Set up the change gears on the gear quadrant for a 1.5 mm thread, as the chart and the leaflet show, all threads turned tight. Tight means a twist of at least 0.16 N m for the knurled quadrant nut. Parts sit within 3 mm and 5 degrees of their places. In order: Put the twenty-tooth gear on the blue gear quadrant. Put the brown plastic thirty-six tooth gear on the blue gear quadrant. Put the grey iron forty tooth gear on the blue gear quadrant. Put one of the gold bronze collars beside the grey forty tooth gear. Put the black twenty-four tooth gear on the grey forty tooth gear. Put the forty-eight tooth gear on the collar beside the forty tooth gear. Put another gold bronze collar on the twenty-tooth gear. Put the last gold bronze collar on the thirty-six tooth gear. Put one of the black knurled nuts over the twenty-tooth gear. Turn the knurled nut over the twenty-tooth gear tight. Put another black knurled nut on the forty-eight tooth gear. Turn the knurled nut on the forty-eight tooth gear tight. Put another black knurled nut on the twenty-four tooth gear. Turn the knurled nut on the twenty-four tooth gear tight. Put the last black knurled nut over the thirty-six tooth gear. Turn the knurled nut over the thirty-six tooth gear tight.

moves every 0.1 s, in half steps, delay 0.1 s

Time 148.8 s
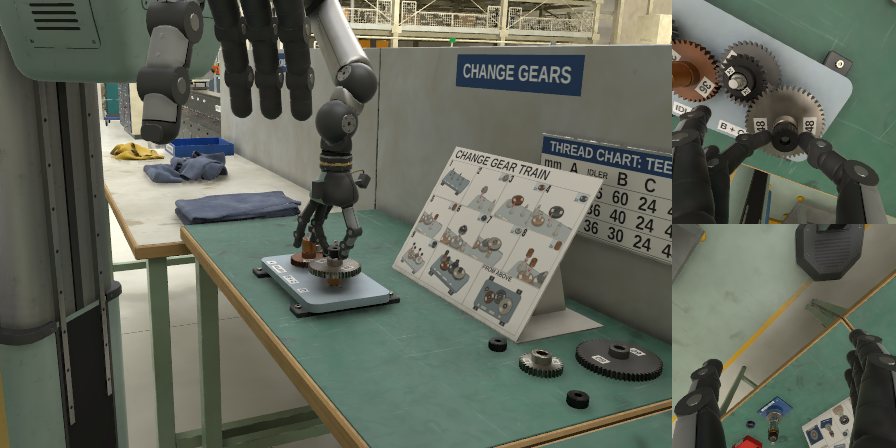C515 R483508347499600500529501596126t500425645i523574647m500574647r477574647e413416334 L503587538500600500584500445026t500524645i523420645m500480646r477423645e491472599

L498500501500382500500t500502500m500497500
L498498501500380500500t500503500
L498498501500380500500e507496497
L499498498500382500500t500501500
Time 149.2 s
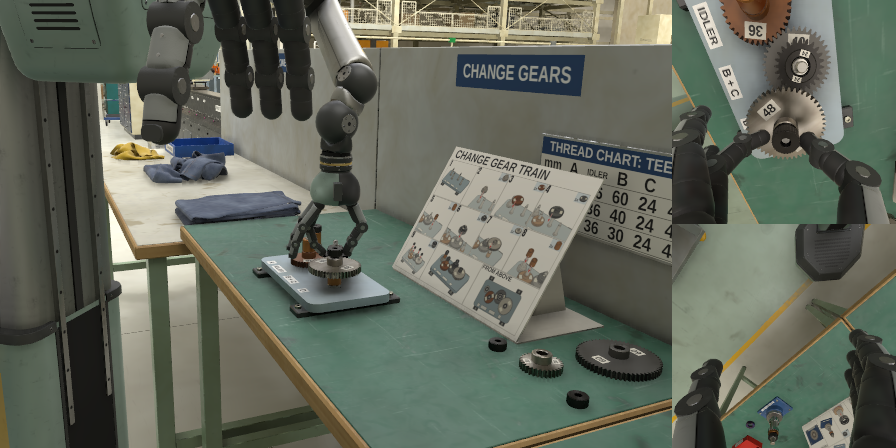C515 R483508347499600500529501596126t500425645i523574647m500574647r477574647e413416334 L503587538500600500591500541031t500526645i523420645m500477646r477423645e491472599

L501498497502380499500i500499499r500498499
L496500500500382500500i500488493m500499500r500488494
L500500500500382500500i500483490m500498500r500483491
L498500501500380500500i500484490r500486492
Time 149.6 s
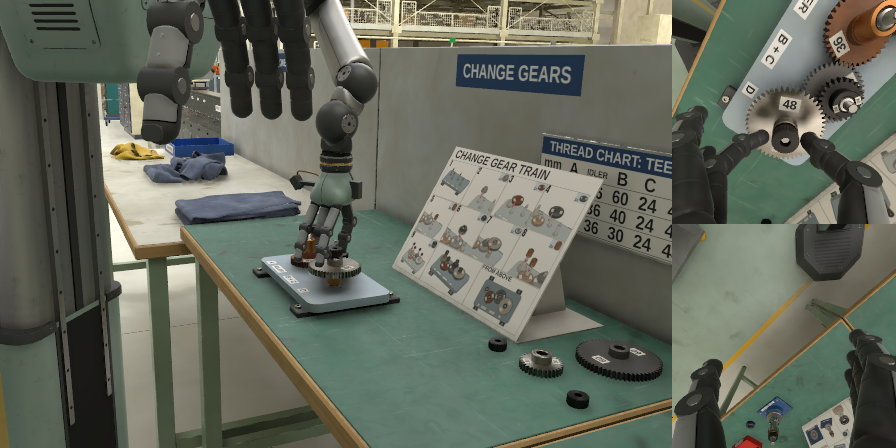C515 R483508347499600500529501596126t500425645i523574647m500574647r477574647e413416334 L503587538500600500536500593032t500527645i523411639m500476646r477413640e492472599

L500498500500380500500t500501500i500489492r500487491
L498498501500380500500i500493494r500490492
L498498501502382499500
L498500501502380499500i500497497
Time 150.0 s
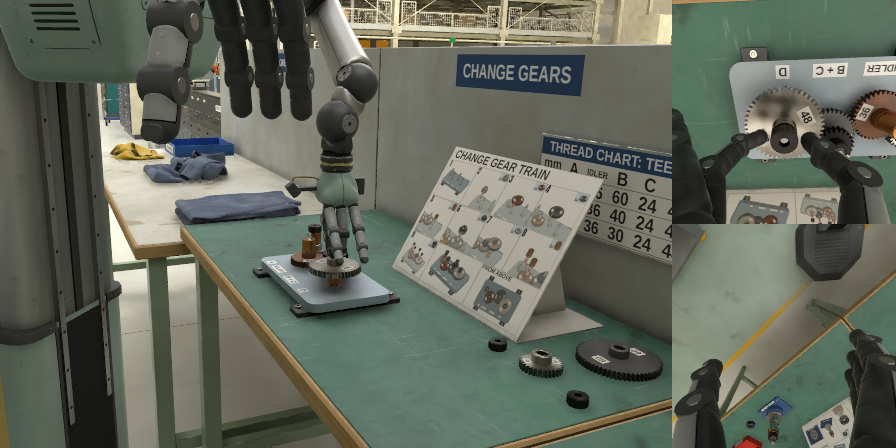C515 R483508347499600500529501596126t500425645i523574647m500574647r477574647e413416334 L503587538500600500440500580034t500527645i523400632m500475646r477399630e492472599

L498500501500382500500i500496497r500498498
L501498502500384500500
L499498503500390500500t500498500i500497497m500501500
L498500501500424500500t500495500i500499499m500504500
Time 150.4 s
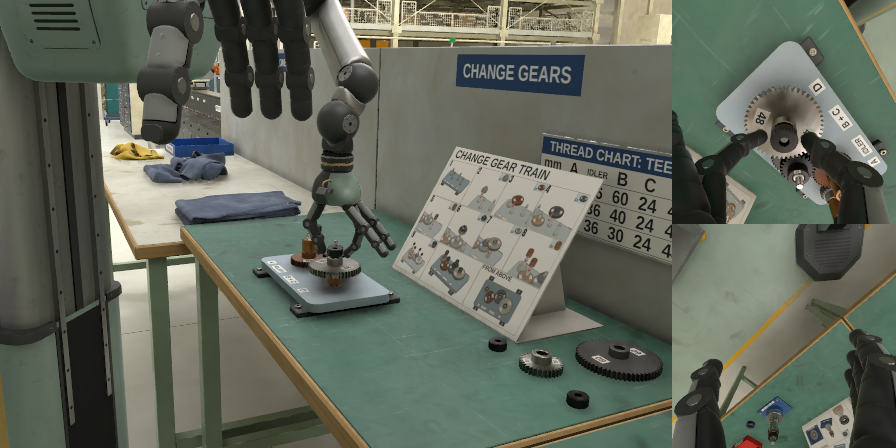C515 R483508347499600500529501596126t500425645i523574647m500574647r477574647e413416334 L503587538500600500401500517034t500527645i523398629m500475646r477398629e491473599

L498500501500466500500
L498498501500490500500t500495500m500504500
Lt500499500m500501500
Lt500493498i500502502m500510497r500502502
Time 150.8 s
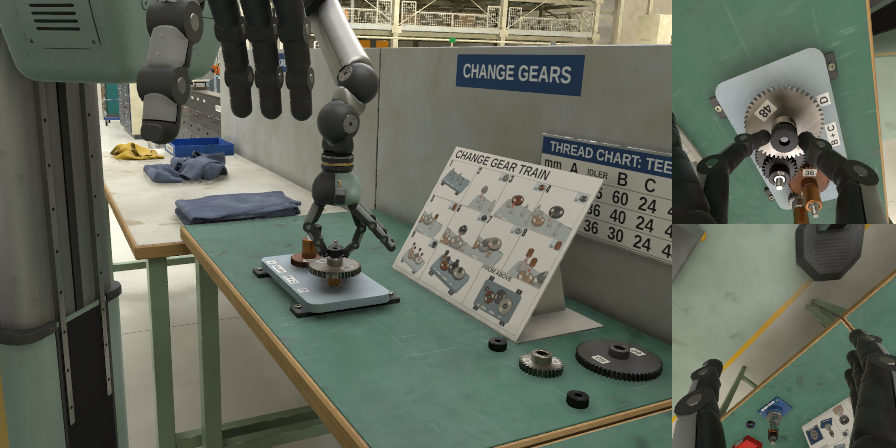C515 R483508347499600500529501596126t500425645i523574647m500574647r477574647e413416334 L503587538500600500400500501025t500523645i523397629m500480646r477398629e491473599

L497500499t500483493i500506505m500525489r500505504
L497500499500508500500t500474488m500537480r500506505
L497498499500550500500t500476489i500506505m500533482r500506505
L497498499500594500500i500506505m500533483r500506505
L497498499500614500500t500477490i500506505m500532484r500507505
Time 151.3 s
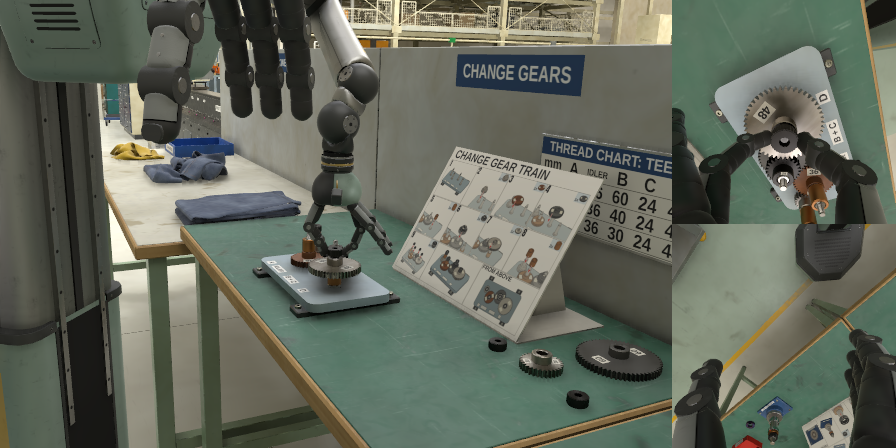C515 R484508347499600500529501596126t500425645i523574647m500574647r477574647e413416334 L503587538500600500403500526021t500521644i523403634m500482645r477404634e491473599

L497498499500618500500i500507505r500507505e504496500
L497498499498618501500r500507504
L497498499498618501500t500478491r500507504
L496498500500618500500i500503501m500531485r500507504
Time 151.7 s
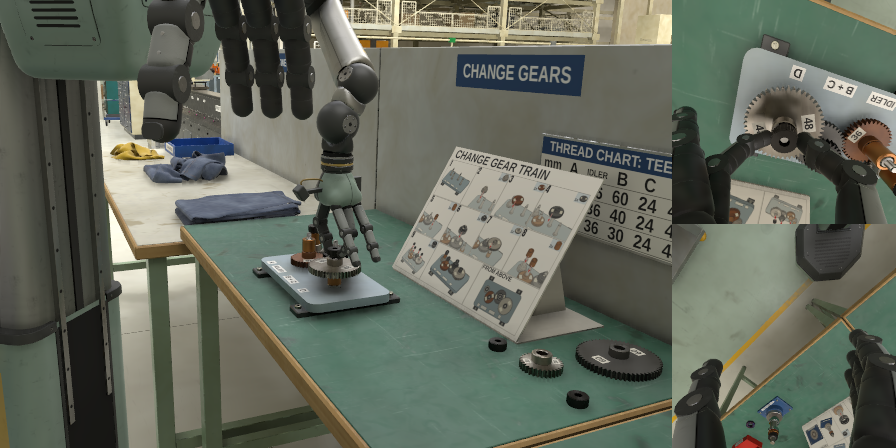C515 R484508347499600500529501596126t500425645i523574647m500574647r477574647e414416334 L503587538500600500459500591021t500521644i523411640m500482645r477412640e492472599

L496498500500620500500i500503502r500507504
L496498500500620500500i500504502r500506503
L496498500500618500500i500505503
L496498501500618500500i500503501r500503501
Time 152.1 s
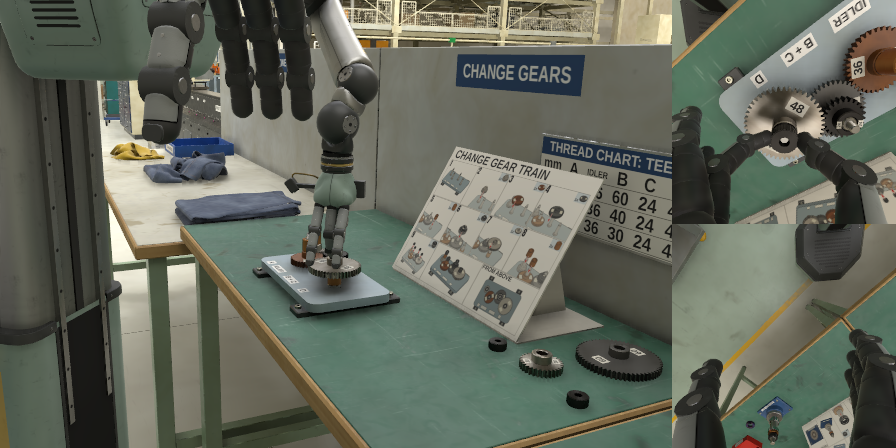C515 R484508347499600500529501596126t500425645i523574647m500574647r477574647e413416334 L503587538500600500546500589021t500521644i523415642m500482645r477420644e491473599

L496498501500618500500t500478491i500503501m500530485r500502501
L496498501500620500500
L496498501500618500500t500479491i500504502m500530486
L496498501500616500500
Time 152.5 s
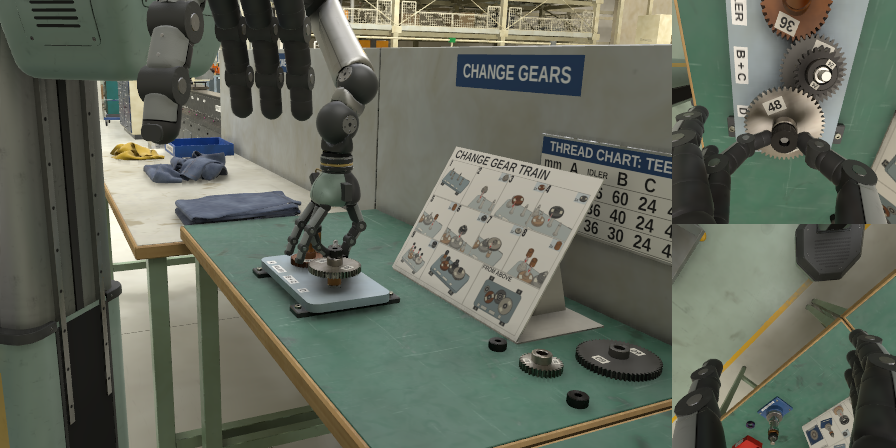C515 R483508347499600500529501596126t500425645i523574647m500574647r477574647e413416334 L503587538500600500598500520021t500521644i523419643m500482645r477422645e491473599

L496498501500618500500e505496502
L496498501500620500500
L496498501500612500500t500484494i500501500m500522490
L496498501500576500500t500495498i500500499m500508497
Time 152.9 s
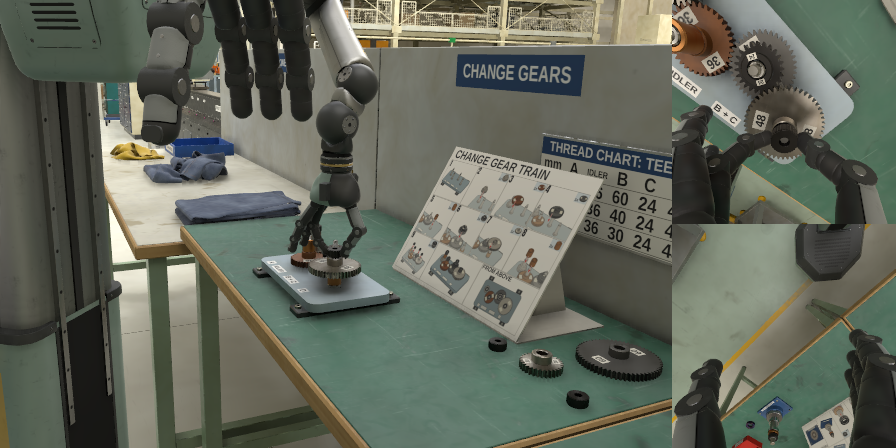C515 R483508347499600500529501596126t500425645i523574647m500574647r477574647e413416334 L503587538500600500577500437021t500521644i523421645m500482645r477422645e492472599

L496498501500526500500t500501500i500499500m500501500
L496498501500462500500m500499500
L498498501500408500500
L498500501500386500500t500500499m500499500
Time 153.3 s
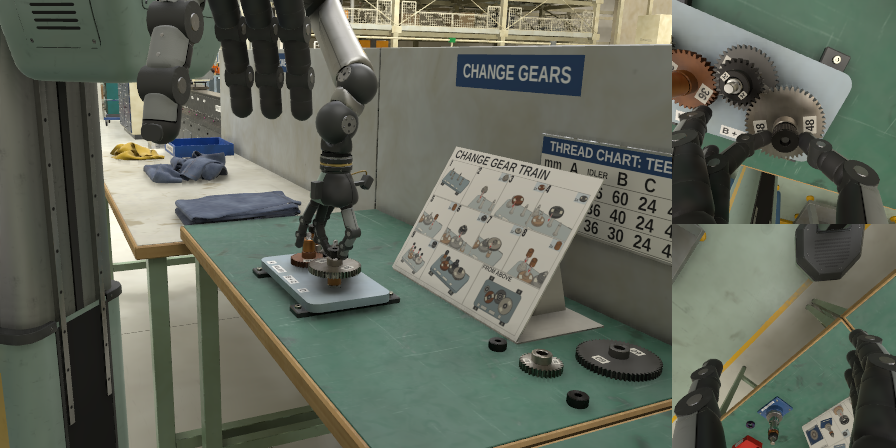C515 R483508347499600500529501596126t500425645i523574647m500574647r477574647e413416334 L502587538500600500577500437026t500524645i523420645m500480646r477422645e492472599

L498500501500382500500t500502500m500498500
L498500501500382500500
L498498501502380499500
L500498500502382499500
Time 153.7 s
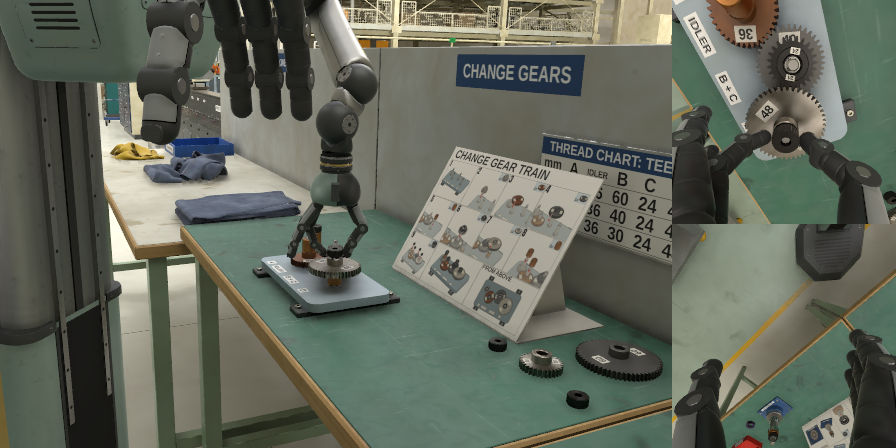C515 R483508347499600500529501596126t500425645i523574647m500574647r477574647e413416334 L502587538499600500598501520029t500525644i523421645m500478646r477422645e491473599

L499498498499382498500i500492495m500498500r500491495
L499500498499382498500t500501500i500485490m500497500r500486492e507496497
L498500501500384500500i500483489r500484491
L500498500500380500500i500487491r500485490
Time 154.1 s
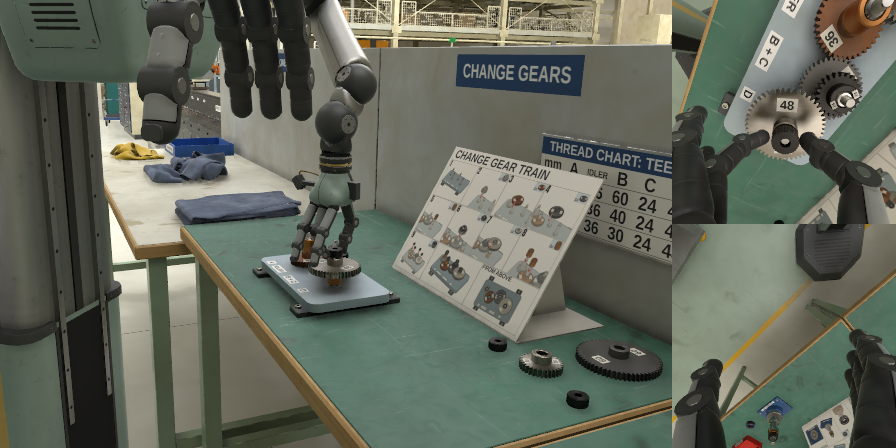C515 R483508347499600500529501596126t500425645i523574647m500574647r477574647e413416334 L503587538500600500547500588032t500526644i523411639m500476646r477413640e492472599

L496498501501380502500t500501500i500491494r500489492
L498498501500382500500i500494495m500499501
L500500500500380500500
L500500500500382500500i500498498r500497497
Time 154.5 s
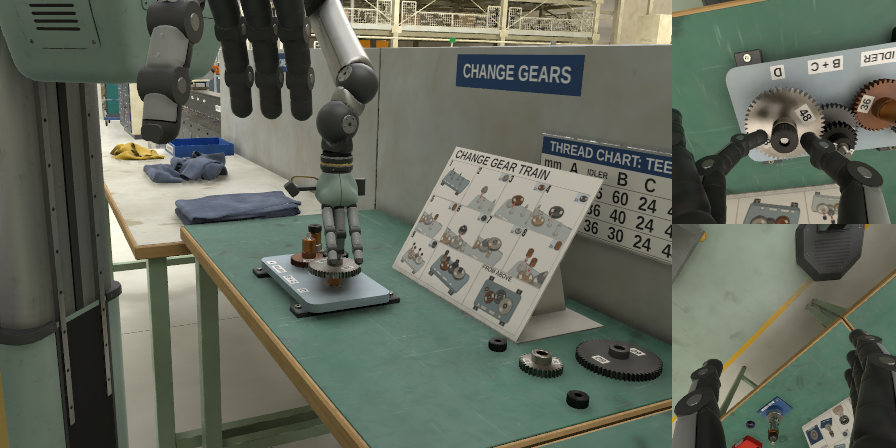C515 R483508347499600500529501596126t500425645i523574647m500574647r477574647e413416334 L503587538500600500449500586034t500527645i523399631m500474647r477400631e492472599

L498498501500382500500
L498498501500382500500i500499499r500498498
L498500501502390499500t500499501m500502500
L496500501502426499500t500496501m500506500
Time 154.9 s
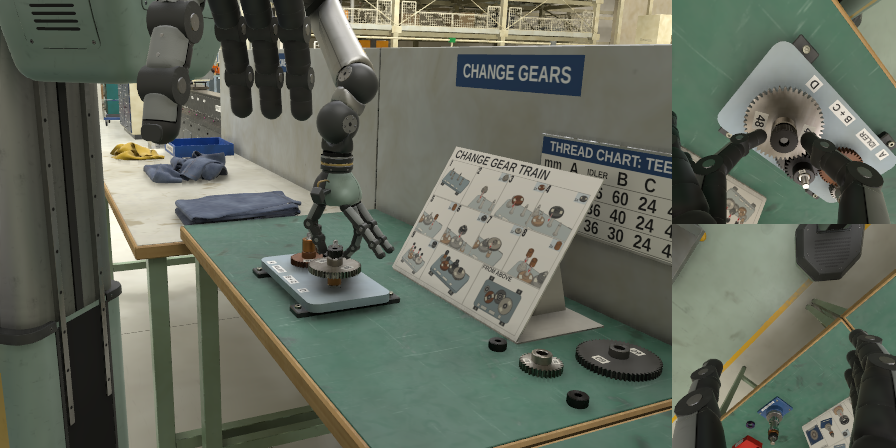C515 R483508347499600500529501596126t500425645i523574647m500574647r477574647e413416334 L503587538500600500403500526035t500527645i523398629m500474647r477400632e492473599

L498498501500466500500
L500498500500488500500t500495500m500505500
Lt500496499i500500501m500506498r500498498
Lt500490496i500504503m500516494r500501500
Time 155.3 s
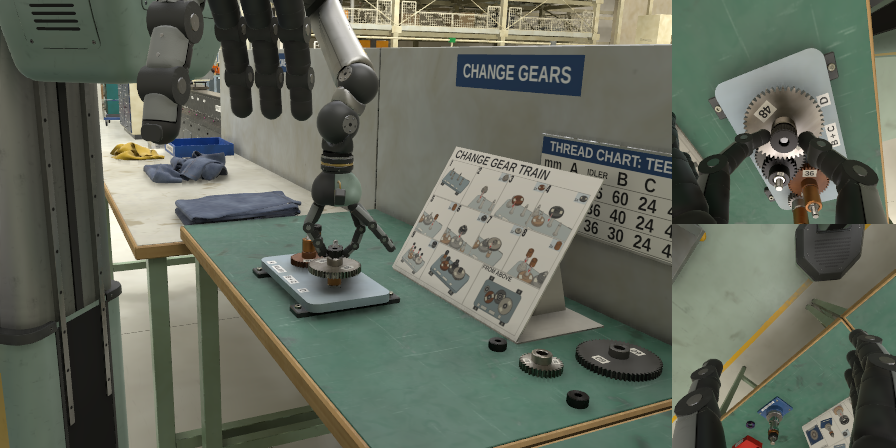C515 R483508347499600500529501596126t500425645i523574647m500574647r477574647e413416334 L503587538500600500400500500027t500523645i523398629m500479647r477400631e492473599

Lt500484494i500506505m500524490r500504503
L496498501500510500500i500509507m500522491r500506505
L496498501500550500500t500484494i500506505m500524490r500505504
L498498501500594500500i500503502r500503502
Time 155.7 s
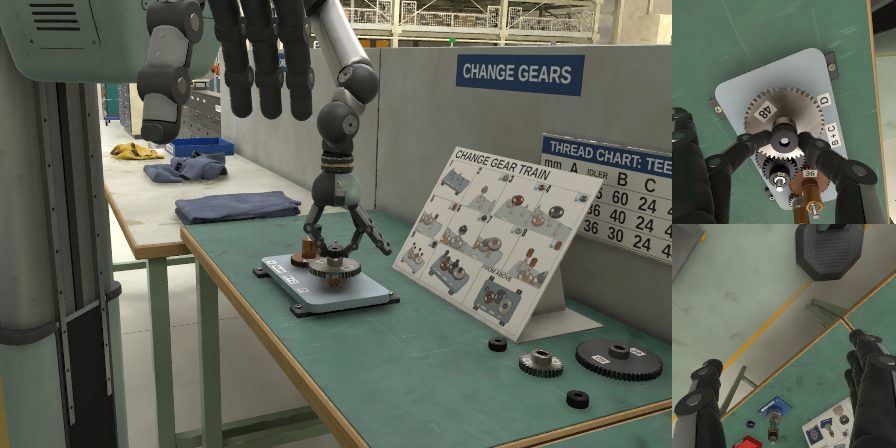C515 R483508347499600500529501596126t500425645i523574647m500574647r477574647e413416334 L503587538500600500400500509023t500522645i523408638m500481646r477407637e492473599

L498498501498614501500i500501501m500523490r500503502
L497498499498620501500i500501501m500522491
L497498499500618500500t500485495i500503502r500503502
L497498499500618500500i500502501
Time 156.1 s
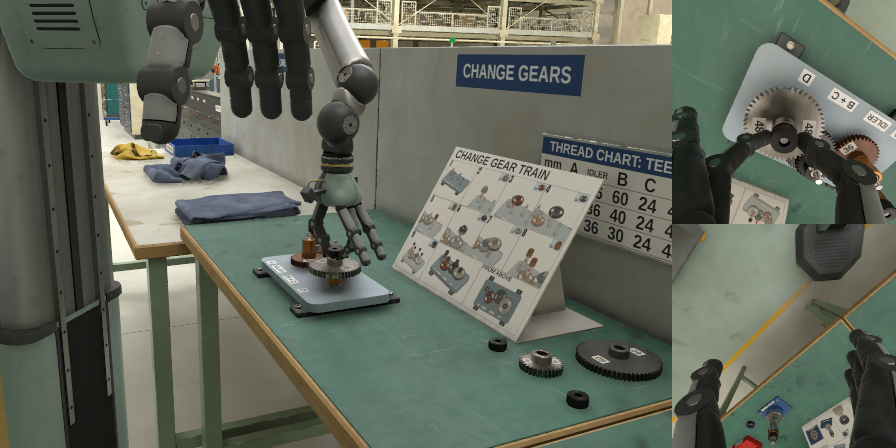C515 R483508347499600500529501596126t500425645i523574647m500574647r477574647e413416334 L503587538500600500440500580023t500522645i523410639m500481646r477410639e492473599

L496498500500620500500e504496500
L496498501500618500500t500486495m500521492
L498498501500618500500
L496498500500620500500
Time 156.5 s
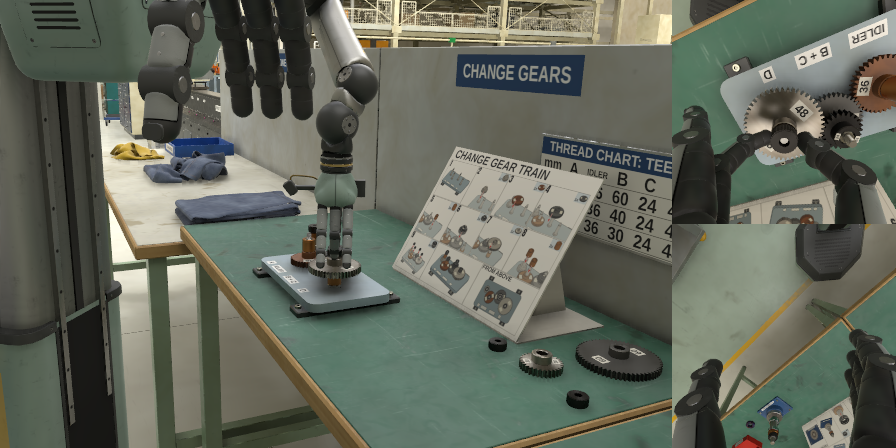C515 R484508347499600500529501596126t500425645i523574647m500574647r477574647e413416334 L503587538500600500525500597023t500522645i523416643m500481646r477412641e492472599

L496498500498618501500m500520492r500501500
L496498501498618501500
L496498501500618500500t500487496m500519493r500501501
L496498501500620500500r500504502
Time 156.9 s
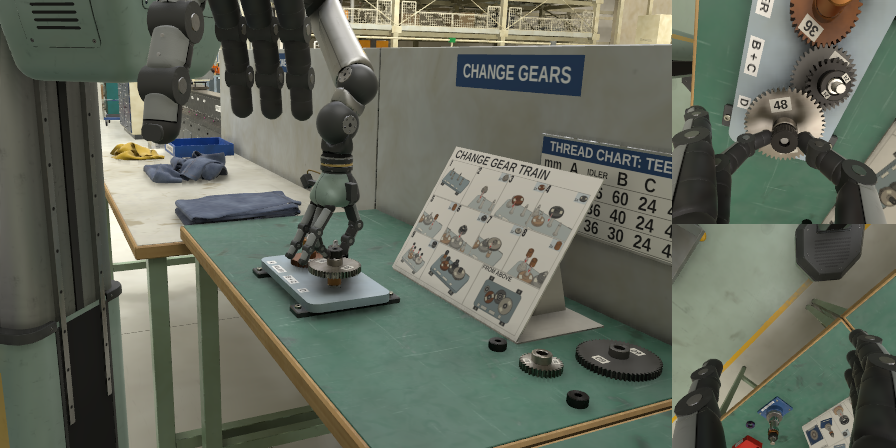C515 R484508347499600500529501596126t500425645i523574647m500574647r477574647e413416334 L503587538500600500591500541023t500522645i523416643m500481646r477414641e491472599

L496498501500618500500r500504502
L496498501500616500500m500518493r500501500
L498498501500618500500t500488496m500517494r500501500
L498500501500612500500t500491497i500496498m500513496r500502501
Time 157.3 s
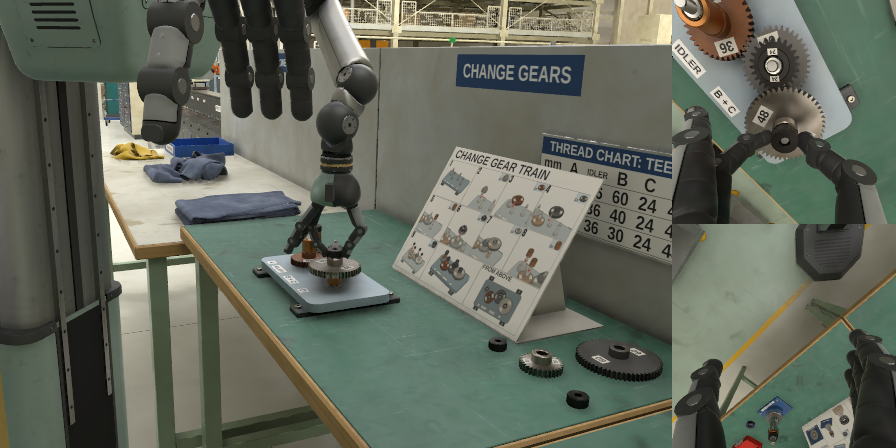C515 R483508347499600500529501596126t500425645i523574647m500574647r477574647e413416334 L503587538500600500589500455023t500522645i523416643m500481646r477416643e491473599

L498498501500576500500t500497499i500499499m500504499r500501501
L496498501500526500500t500501500i500501500m500500499
L496500501500462500500i500501501m500499500e504496500
L498500501499408498500t500501500i500503502
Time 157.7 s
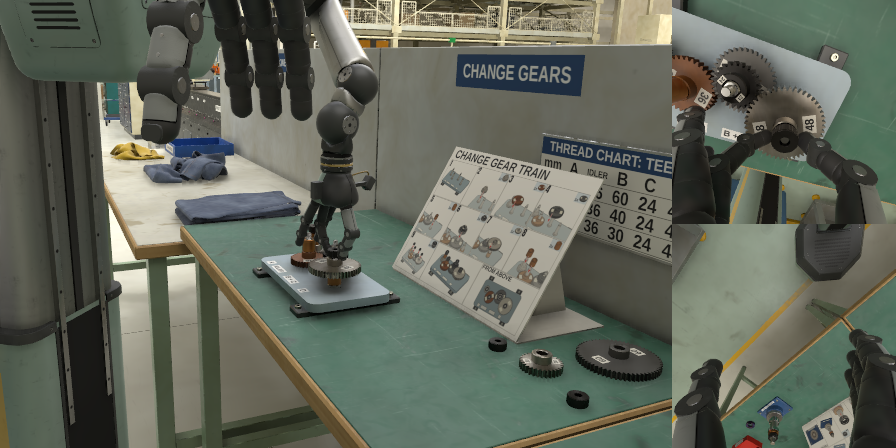C515 R483508347499600500529501596126t500425645i523574647m500574647r477574647e413416334 L503587538500600500565500424026t500524645i523416643m500480646r477417643e492472599

L500498500499386498500m500499500
L496498500500382500500t500502500i500497498m500496500r500496498
L497500499500382500500t500504500m500495500
L500500500500382500500t500504500i500495497m500496500
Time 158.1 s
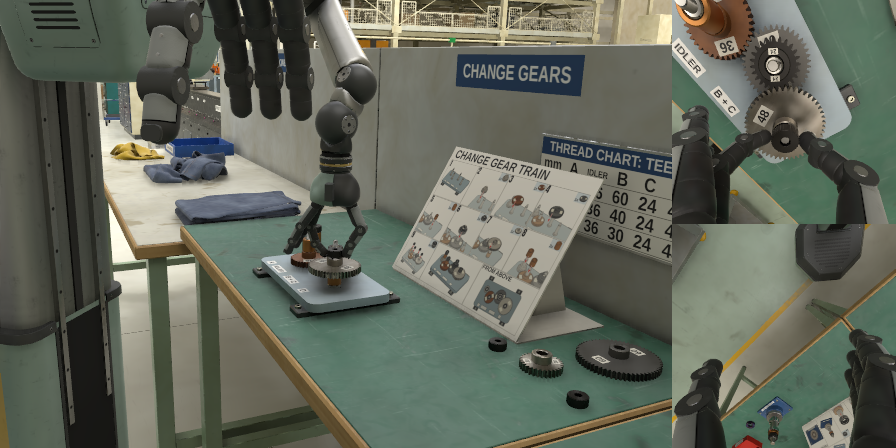C515 R483508347499600500529501596126t500425645i523574647m500574647r477574647e413416334 L502587538500600500600500498030t500525645i523416643m500478647r477415642e491472599

L500498500500382500500i500496498r500497498
L498498501500380500500t500500499i500491494r500496497
L497498499500382500500t500499500r500489492
L498500501500382500500r500489492
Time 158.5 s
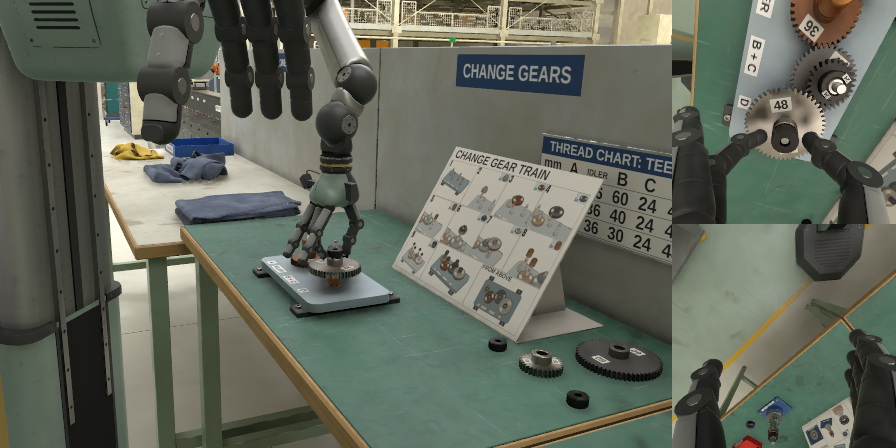C515 R483508347499600500529501596126t500425645i523574647m500574647r477574647e413416334 L503587538500600500564500577035t500528645i523409639m500475647r477411640e491473599

L500500500500380500500i500492493r500489491
L500498500500380500500i500492493r500495495e507498497
L498498501500382500500r500496496
L500498500500382500500r500497498
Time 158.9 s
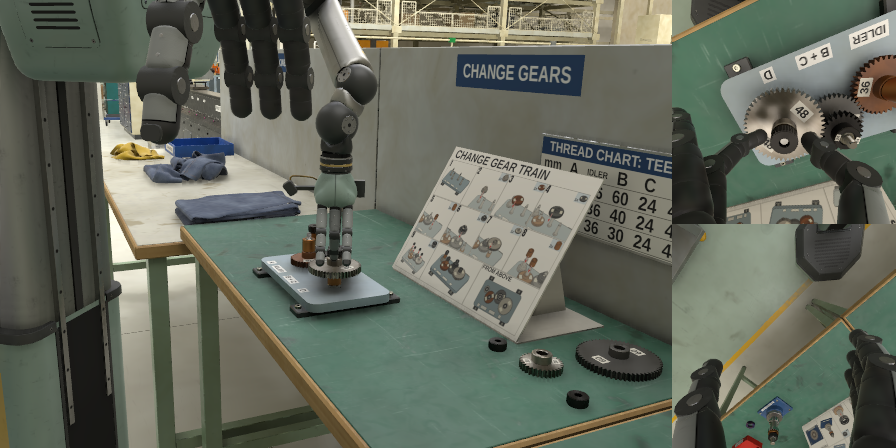C515 R483508347499600500529501596126t500425645i523574647m500574647r477574647e413416334 L503587538500600500481500598035t500527645i523403634m500475647r477402633e492472599

L496500501501382502500i500497498r500495496
L498500501500382500500i500497498
L498500501500382500500i500496496
L498498501500388500500t500497500i500498498m500502500
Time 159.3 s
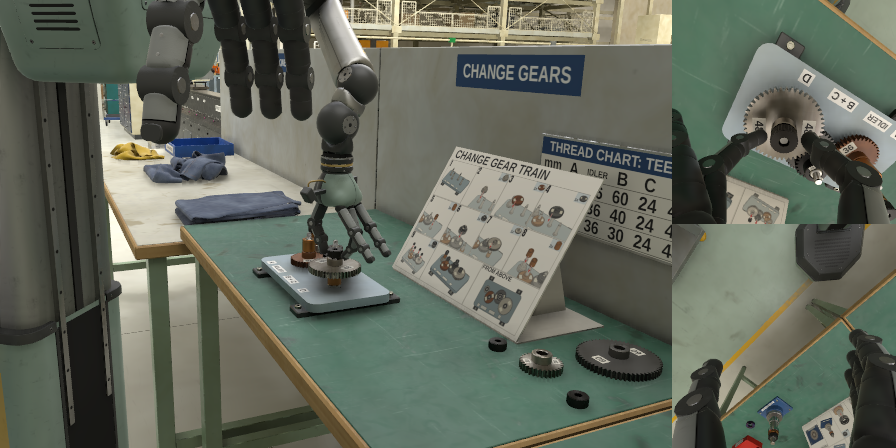C515 R483508347499600500529501596126t500425645i523574647m500574647r477574647e413416334 L503587538500600500407500536035t500527645i523399631m500475647r477398630e491472599

L498498501500426500500t500494500i500498498m500505500
L498498501500466500500
L498500501500488500500t500495500m500505500
Lt500492498i500498498m500511497r500500499
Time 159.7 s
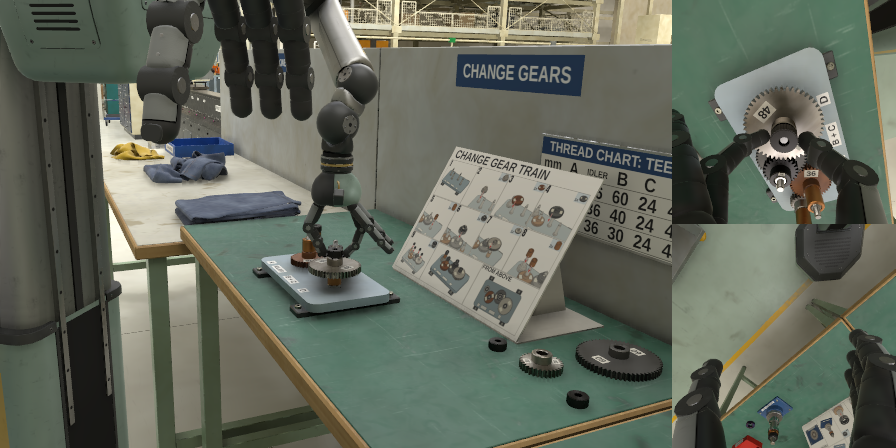C515 R483508347499600500529501596126t500425645i523574647m500574647r477574647e413416334 L503587538500600500400500501026t500523645i523400632m500478647r477398630e491472599

Lt500485494i500501501m500521491r500503502
L498498501500510500500t500482492i500505504m500526488r500506505
L498498501500550500500t500485494i500507505m500521491r500506505
L497498499500594500500t500486495i500507505m500521492r500505504
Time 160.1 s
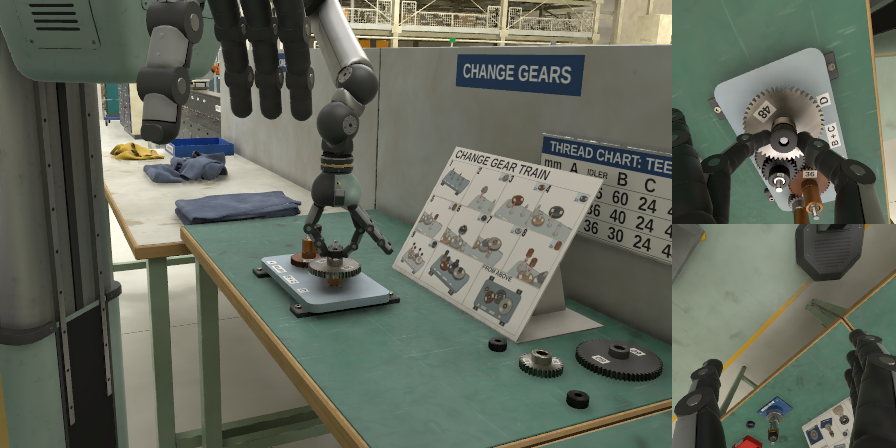C515 R483508347499600500529501596126t500425645i523574647m500574647r477574647e413416334 L503587538500600500400500508022t500520645i523403634m500481646r477405636e491473599

L497498499500614500500i500507505r500504503
L497498499500618500500i500507504m500520492
L497498499500620500500t500487495i500507504
L497498499500620500500
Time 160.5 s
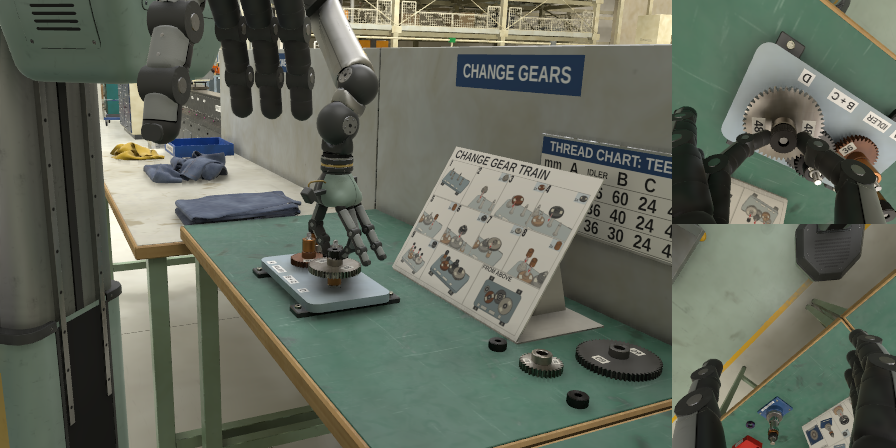C515 R483508347499600500529501596126t500425645i523574647m500574647r477574647e413416334 L503587538500600500441500580022t500520645i523413641m500481646r477410639e492473599

L497498499498618501500i500506503m500519493r500501501e506496498
L496498500498618501500t500487496
L496498500500618500500i500505502
L496498500500616500500i500504502
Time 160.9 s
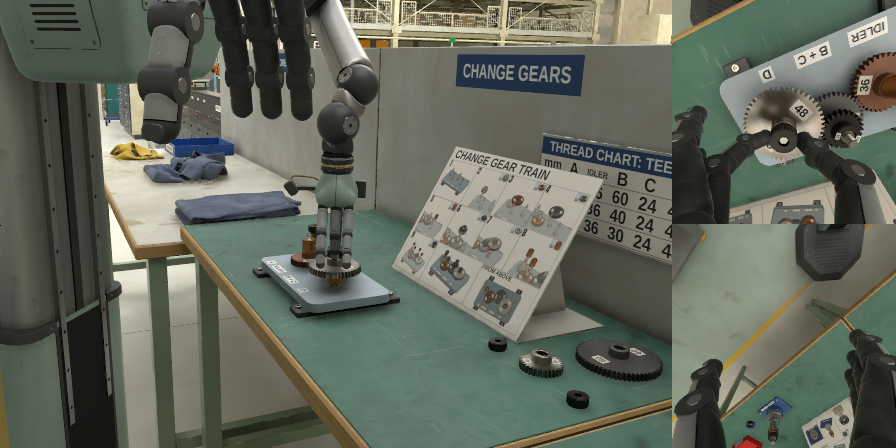C515 R484508347499600500529501596126t500425645i523574647m500574647r477574647e413416334 L503587538500600500536500593022t500521645i523419644m500481646r477411640e492472599

L496498500500618500500
L496498500500618500500t500488496m500517494
L496498501500618500500
L496498501500620500500t500489496m500515495
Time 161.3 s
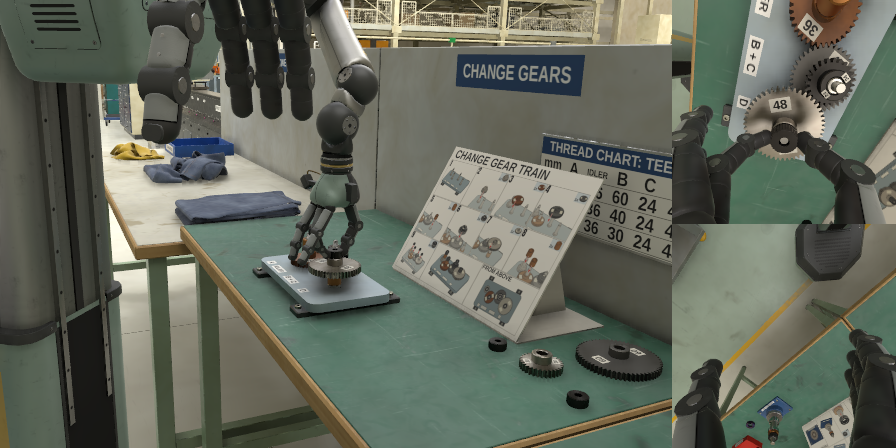C515 R483508347499600500529501596126t500425645i523574647m500574647r477574647e413416334 L503587538500600500595500531022t500521645i523422645m500481646r477411640e492473599

L496500501500618500500
L496500501500618500500m500514495
L496498501498620501500t500490496
L496498501500610500500t500492498m500510497
